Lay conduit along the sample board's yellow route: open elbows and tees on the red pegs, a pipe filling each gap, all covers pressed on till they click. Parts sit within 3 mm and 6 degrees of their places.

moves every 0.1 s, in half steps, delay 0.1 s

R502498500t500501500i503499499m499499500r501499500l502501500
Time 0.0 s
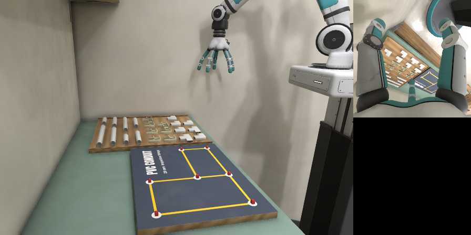C516 R552523556500600500498500400158t500410647i585472647m553573647r447573647l415472647e624405510

Rt500504500i514496492m496495501r504495501l506502501
Rt500527507i515495492m494491503r511485505l518506505
Rt500530507i514495491m494491503r511485505l518506505
Rt500530505i513496491m494491502r511484504l518506504
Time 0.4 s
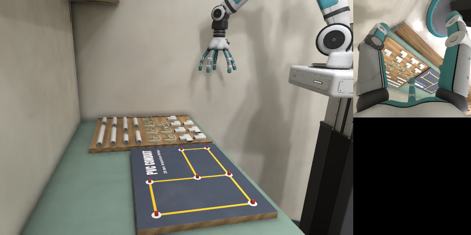C516 R552523556500600500498500400134t500432652i599468639m548565649r456561650l428477651e624405511

Rt500530501i511497491r511484502l518506502
Rt500526499i509497492m496495500r511484501l518506501
Rt500520497m496495500r510486500l518506500
Rt500511497m496495500r508490499l518506499
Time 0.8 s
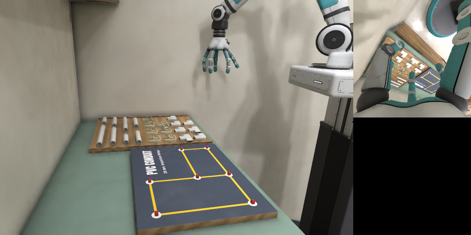C516 R552523556500600500498500400095t500462653i610464631m543559650r467545653l447483653e624405511

Rt500508496m497495499r506493498l518506497
Rt500508495m497496499r504495498l518506496
Rm497496498r503495497l517506495
Rm497496498r503495497l517505494
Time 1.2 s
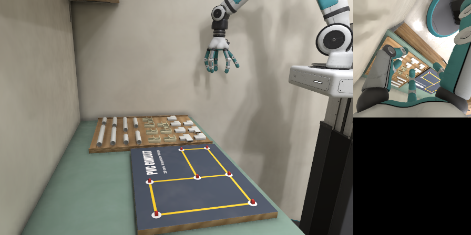C516 R552523556500600500498500400074t500474648i611464630m538553649r474536650l468490649e624405511

Rm496495498r503495497l516505493
Rm497496499r503496498l516505492
Rl515505491
R504498500l514505490
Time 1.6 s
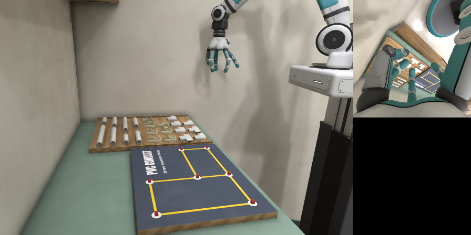C516 R552523556500600500498500400064t500476646i611464630m534547647r478530647l488496641e624405511

Rl514504489
R504498500l513504489
Rl512504488
Rl511504487
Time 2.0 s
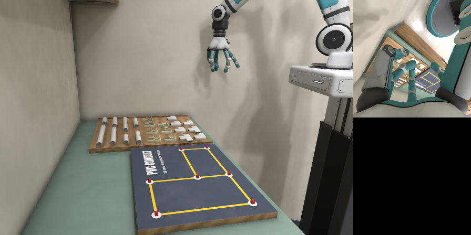C516 R552523557500600500498500400063t500476646i611464630m534547647r478530647l506502627e625405510

Rl510503487
R502508500l509503486e500510500
R502524500l508503486e500526500
R502538498l506502487e500538500
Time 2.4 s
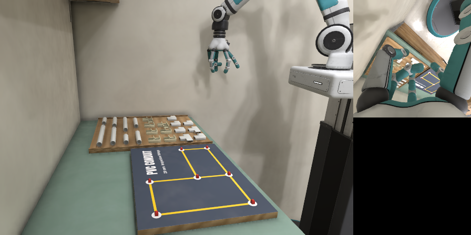C516 R552526557500600500498500400063t500476646i611464630m534547647r478530647l517506610e624408511

R502548498l504501489e498542502
R502546500l502500491e498542502
R502542500l500500493e500542500
R502540500l500500494e500542500
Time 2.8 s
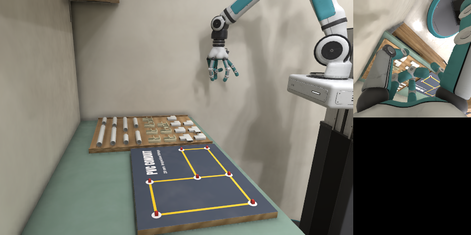C516 R552535556500600500498500400063t500476646i611464630m534547647r478530647l521506599e624415511

R502538500l499500495e500540500
R502536500e502538500
R502532500e504538498
R502520500e506532496
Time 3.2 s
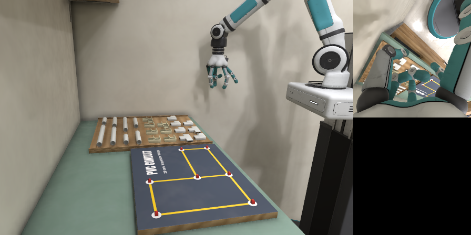C516 R552544556500600500498500400063t500476646i611464630m534547647r478530647l520506593e624424511

hold
hold
hold
hold
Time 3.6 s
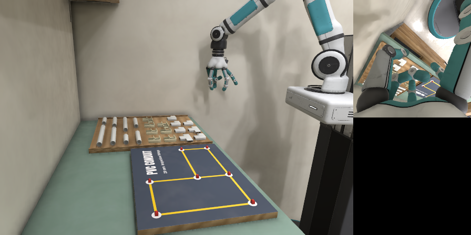C516 R552545556500600500498500400063t500476646i611464630m534547647r478530647l520506593e625428510

hold
R495508482500514500500
R485518461500532500500
R473530434500552500500
R464540415500570500500
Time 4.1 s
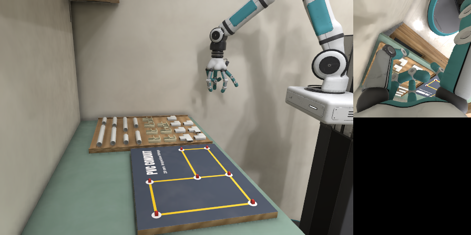C516 R550547552500600500486500401063t500476646i611464630m534547647r478530647l520506593e623428510

R461546405500576500500
R461546405500578502500
R464540415500572502500
R471534428500560502500
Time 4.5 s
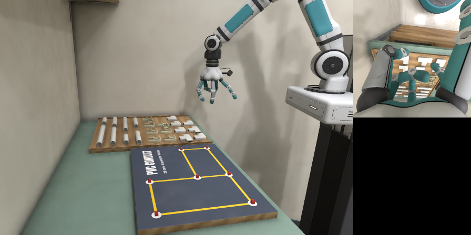C516 R542557532500600501435501424063t500476646i611464630m534547647r478530647l520506593e616430506

R479524450498542502500
R490512473498522502500
R497502490498510500500
hold
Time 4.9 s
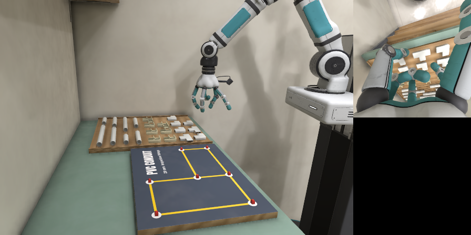C516 R536563520500600500414500449063t500476646i611464630m534547647r478530647l520506593e611433503

hold
hold
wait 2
R502498502
hold
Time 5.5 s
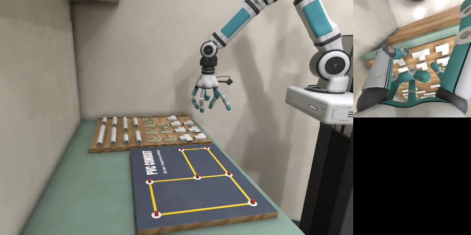C516 R536563520500600500413500450063t500476646i611464630m534547647r478530647l520506593e610433503

hold
hold
B503499500
B510497500
B520494500
